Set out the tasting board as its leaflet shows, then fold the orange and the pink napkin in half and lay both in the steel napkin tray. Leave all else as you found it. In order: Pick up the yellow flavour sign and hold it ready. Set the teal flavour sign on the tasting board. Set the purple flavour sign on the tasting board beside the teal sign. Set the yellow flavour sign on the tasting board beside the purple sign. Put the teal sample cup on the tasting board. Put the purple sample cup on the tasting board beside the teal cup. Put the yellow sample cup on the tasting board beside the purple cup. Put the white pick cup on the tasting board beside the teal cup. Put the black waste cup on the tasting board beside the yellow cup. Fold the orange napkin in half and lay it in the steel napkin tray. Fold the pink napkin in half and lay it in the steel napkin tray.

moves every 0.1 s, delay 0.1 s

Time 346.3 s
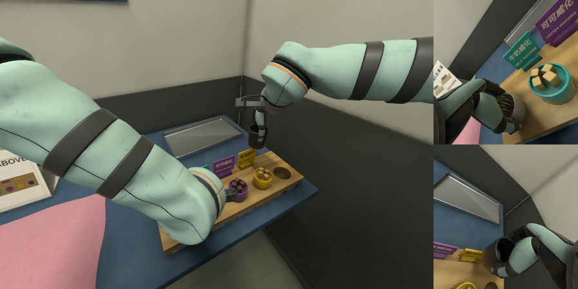C538 R526565344500600500504500600043t512511604i518567605m504566605e585515275 L474593298496600496567500426044t513491604i517433605m504434606e438499275

R500498498 Lt501474495i499516498m501510498
R510500495 Lt500488499i499507499m500505499
R525502492 Lt500501500i500499500m499500500
R536509489 Lt500501500m500499500
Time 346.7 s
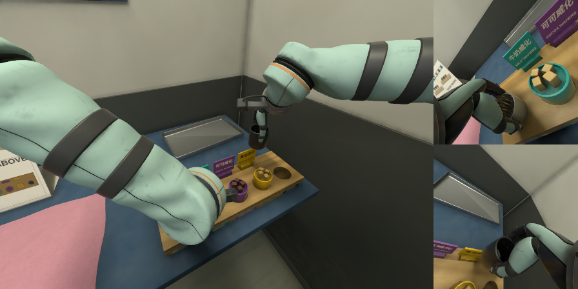C538 R531565342500600501504499600043t513511604i518567605m504566605e590515273 L474593298496600496567500426046t513492605i517432605m504434606e438499275

R542518486 Lt500501500i500498500m500498500
R537527488 L500490499t500501500i500498500m501498500
R527535491 L500478499t500503500i500496500m500496500
R515533494 L499467499t500507500i500491500m500491500
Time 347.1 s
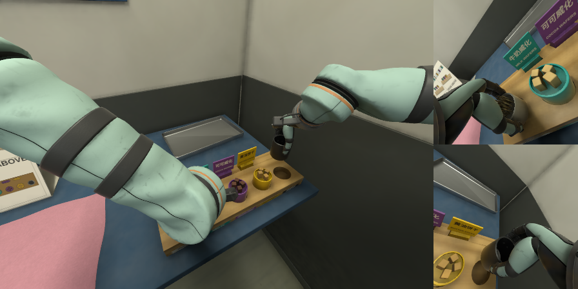C538 R547578338500600501504499600043t513511604i518567605m504566605e603521267 L474589298496600496567500426051t513494605i517429605m504431606e436496272

R506526497 L499459499i500493500m500491500
R502514498 L499462499t500504500
R500504498 L499472499t500501500
L499484499
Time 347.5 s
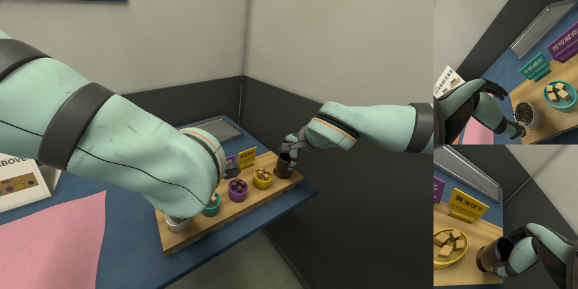C538 R549585337500600500504500600043t513511604i518567605m504566605e605525267 L474575299496600496567500426065t513500605i517423605m504422606e431490264

L499494499t500499500
hold
L500498499
hold
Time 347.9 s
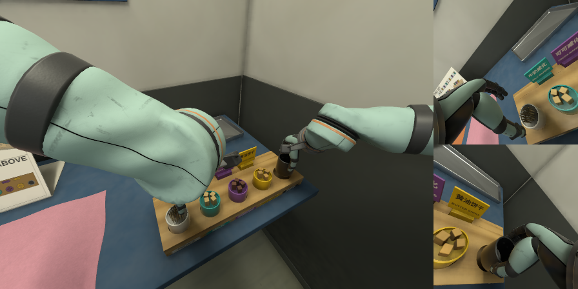C538 R549586337500600500504500600043t513511604i518567605m504566605e605525267 L474572298496600496567500426064t513499605i517423605m504422606e431489263

hold
R499498499 L499499499
hold
R498498500
L499499499
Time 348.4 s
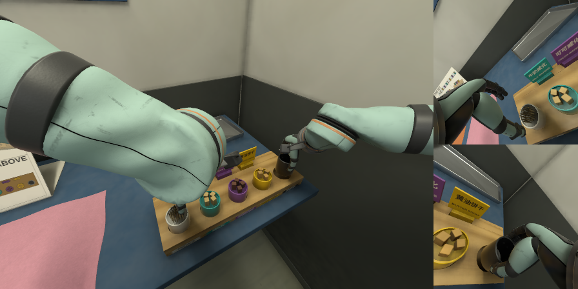C538 R549586337500600500504500600043t513511604i518567605m504566605e605525267 L474572298496600496567500426064t513499605i517423605m504422606e431489263

R498498499
Rt501528493 L499499499
hold
R500499499
